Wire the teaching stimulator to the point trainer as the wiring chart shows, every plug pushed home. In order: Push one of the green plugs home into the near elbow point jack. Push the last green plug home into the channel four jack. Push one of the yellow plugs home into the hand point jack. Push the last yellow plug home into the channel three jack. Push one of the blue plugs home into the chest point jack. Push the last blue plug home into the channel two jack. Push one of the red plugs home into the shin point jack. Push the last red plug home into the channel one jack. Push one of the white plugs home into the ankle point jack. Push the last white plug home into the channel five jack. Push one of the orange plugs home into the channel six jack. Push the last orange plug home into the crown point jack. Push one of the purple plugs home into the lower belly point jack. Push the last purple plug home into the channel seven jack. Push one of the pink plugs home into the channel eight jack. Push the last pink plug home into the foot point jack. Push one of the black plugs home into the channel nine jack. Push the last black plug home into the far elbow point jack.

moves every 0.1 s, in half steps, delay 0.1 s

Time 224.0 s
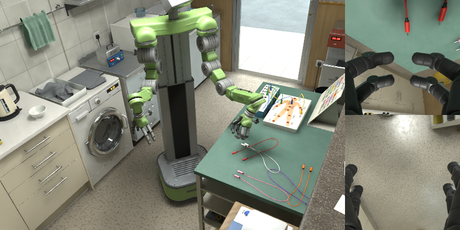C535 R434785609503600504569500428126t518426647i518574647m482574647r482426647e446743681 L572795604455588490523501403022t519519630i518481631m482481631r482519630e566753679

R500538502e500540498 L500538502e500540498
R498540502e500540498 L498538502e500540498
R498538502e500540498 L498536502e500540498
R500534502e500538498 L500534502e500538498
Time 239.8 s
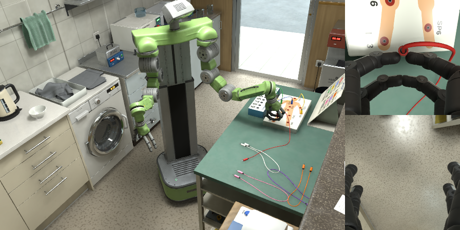C535 R435798609503600504569501428126t518426647i518574647m482574647r482426647e446756680 L642803646527596497581476446006t518511631i518489632m482495631r482506630e572773695

L454504412472488509500t500489493i500517489m500515490r500486491
L454506412471488511500
L454506412473490511500t500488492
L454508412473490511500
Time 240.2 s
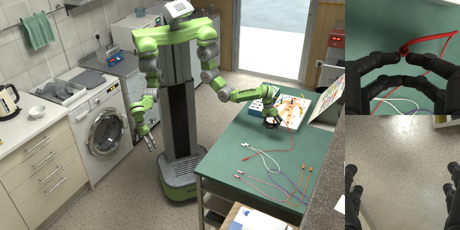C535 R434798609503600504569500428126t518426647i518574647m482574647r482426647e446756680 L631804626521596480587472460005t518511632i518490632m482495630r482505630e570773691

L454510410473490511500
L454512412473490513500
L454512412473490513500
L454516414473488515500
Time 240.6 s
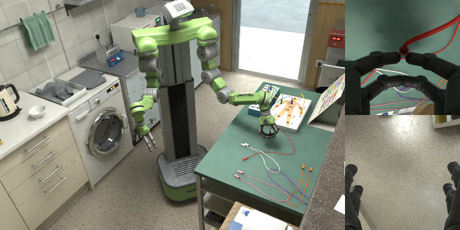C535 R434798609503600504569500428126t518426647i518574647m482574647r482426647e446756680 L621807605514592464593474472005t518511632i518489632m482495630r482505630e568773687

L456518416471488517500
L460520420469490516500
L462522426469490518500
L469522436471488521500
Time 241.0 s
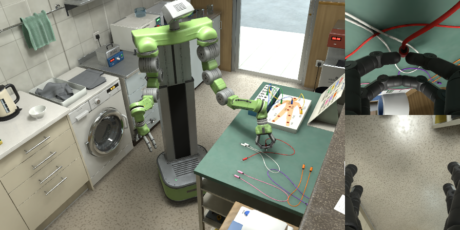C535 R434798609503600504569500428126t518426647i518574647m482574647r482426647e446756681 L611811586507584447597483485005t518511632i518489632m482495630r482505630e567774684

L474524451471490521500
L484526467473492521500
L493526482475492519500
L498522494483494511500
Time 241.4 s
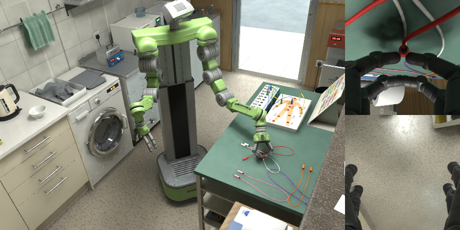C535 R434798609503600504569500428126t518426647i518574647m482574647r482426647e446756681 L606817575498573431600497495005t518511632i518489632m482495630r482505630e567776685

L500518502
L500516502t500491494i499513492m500511493r500490494
L500516502t500495497i499508496m500507497r500494497
Lt500498499i500503499m500503499r500498499
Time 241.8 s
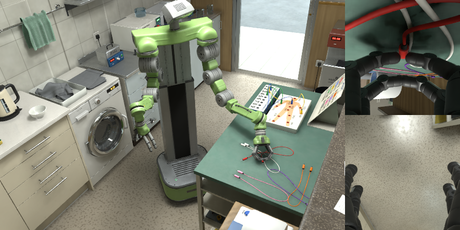C535 R434798609503600503569500428126t518426647i518574647m482574647r482426647e446756680 L606819575497569428600500496006t518511631i518489631m482495630r482505630e567777685

Lt500501500i500500501m500500499r500500499
Lt500502500i500499500m500499499r500501499
Lt500503500i500498500m500498499r500501499
Lt500503501i500497500m500498500r500502500
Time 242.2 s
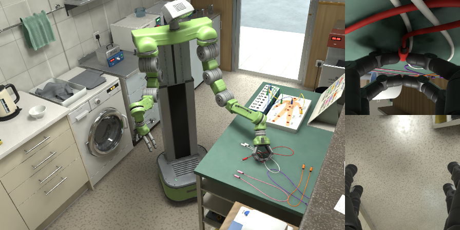C535 R434798609503600504569500428126t518426647i518574647m482574647r482426647e446756680 L606820574498569428600500497007t518512630i518488632m482493631r482507630e567777685

Lt500507501i500494500m500493500r500506500
L500506504t500511502i500491499m500489500r500511500
Lt500511501i500494499
Li500498499
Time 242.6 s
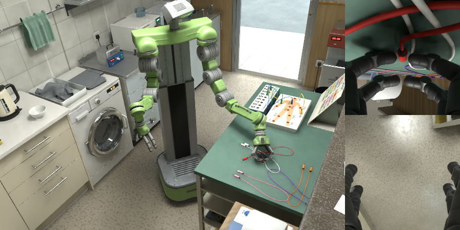C535 R434798609503600504569500428126t518426647i518574647m482574647r482426647e446756680 L606821574498569428600500497020t518518630i518481631m482485630r482515630e566777685

Lr500503501
Lt501503502
hold
L501506510t501501502
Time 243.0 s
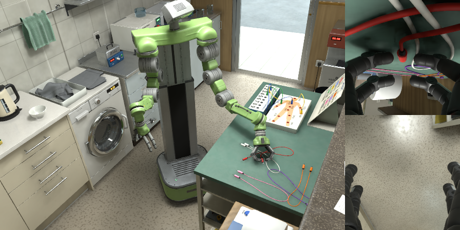C535 R434798609503600504569500428126t518426647i518574647m482574647r482426647e446756680 L606821574498569428600500497025t519522630i518481631m482481630r482519631e566777685

L501506516t500501502
L499506518t500500502
L499508516t500499502
L501508512
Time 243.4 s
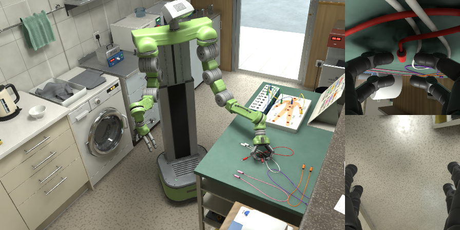C535 R434798609503600504569500428126t518426647i518574647m482574647r482426647e446756680 L606820576498569428600500496025t519522631i518481631m482481630r482519631e566778687

Lt500499501
L500508506t500499500
hold
Lt500502500i500497500m500496500r500503500
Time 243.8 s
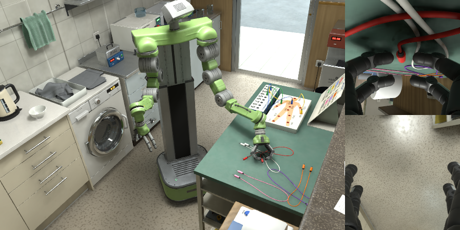C535 R434798609503600504569500428126t518426647i518574647m482574647r482426647e446756680 L606820577498569427600499496024t519520631i518481631m482481630r482519631e566778687

L500508510t500508500i500492500m500492500r500508500
L499508512t500510500
L499506514t500509500i500495500m500495500
L501504512t500496501i500504500m500504500r500496500
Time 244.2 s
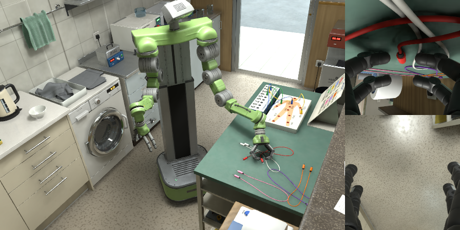C535 R434798609503600504569500428126t518426647i518574647m482574647r482426647e446756680 L606821578498569428600500496036t519526630i518474631m482475631r482526631e565779689

L502498508t500491501i500508500
L502490506t500492501i500507500
L500490502t500496500i500505500m500505500r500495500
L498494498i500504500m500505500r500495500
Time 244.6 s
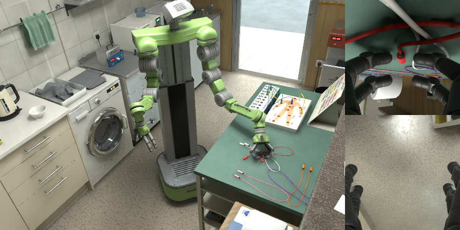C535 R435798609503600504569500428126t518426647i518574647m482574647r482426647e446756680 L606819579498569428600500496023t519520631i518480631m482479631r482521631e565779689

L496498496t500499500r500495500
L496500496t500498500m500503500
L498500496t500500499i500502499m500502499r500498499
L498500496t500496498i500508497m500507497r500493497
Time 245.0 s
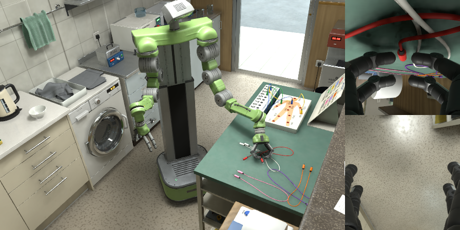C535 R434798609503600504569500428126t518426647i518574647m482574647r482426647e446756680 L605820578497569428600500496018t519518631i518483631m482484631r482516631e565779688

L498506498t500500499i500502499m500501499r500498499
L500512502t500496499i500505498m500505498r500495498
Lt500500501i500496502m500497502r500504502
hold
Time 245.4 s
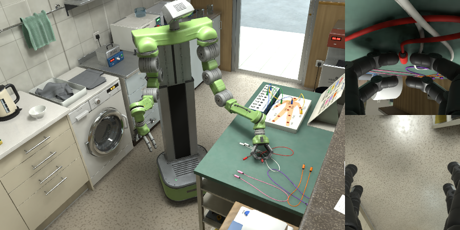C535 R434798609503600504569500428126t518426647i518574647m482574647r482426647e446756680 L605821577497569428600500496011t518516629i518488629m482488629r482512629e565779688

hold
Lt500501501
L500502502500498500500
L502502500500486500500t500501501
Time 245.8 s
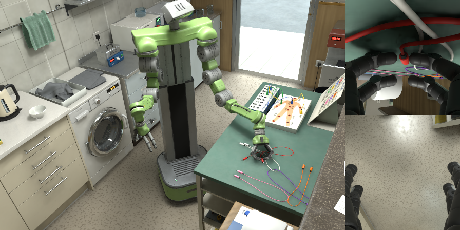C535 R434798609503600504569500428126t518426647i518574647m482574647r482426647e446756680 L605821577498569428600500497015t518516630i518485630m482484631r482516631e565779688

L502502500500474500500
L500502500500480500500t500501502
Li500499500
hold
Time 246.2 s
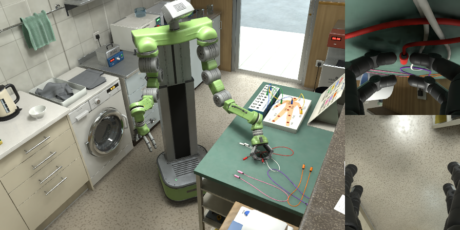C535 R434798609503600504569500428126t518426647i518574647m482574647r482426647e446756680 L606821577507569428600499509016t518516631i518484631m482484631r482516631e563779689

Lt500497500i500503500m500503500r500497500
Lt500495500i500505500m500505500r500495500
Li500505500m500505500r500494500
Lt500496500i500505500m500505500r500494500
